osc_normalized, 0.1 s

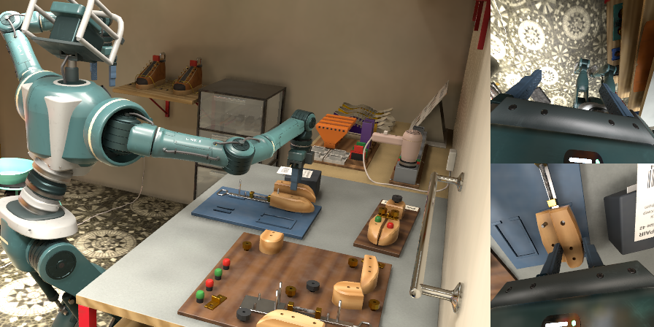R 580 -403 88, -1 0 -100, 90 44 -1, 39. L 301 288 316, 0 0 -100, 0 -100 0, 110. Base. Camera -756 -1481 728, 68 66 -32, 72 -69 7

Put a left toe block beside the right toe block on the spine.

[-0.002, 0.000, -0.017, 0.000, 0.000, 0.000, 0.48, 0.000, 0.000, 0.000, 0.000, 0.000, 0.000, -1.00, 0.000, 0.000, 0.000]
